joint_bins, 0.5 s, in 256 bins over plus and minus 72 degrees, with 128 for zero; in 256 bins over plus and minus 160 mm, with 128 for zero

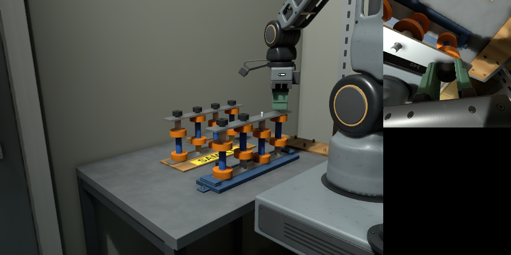R joints 20 -7 134 0 53 -59, 333 -100 1023, 0 0 -100, 62 -78 0, 26. Torso joints 506. Base. Camera -170 634 1182, 75 -62 -25, -64 -77 -3

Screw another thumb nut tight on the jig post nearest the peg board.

128 128 128 128 128 227 0 128 128 128 128
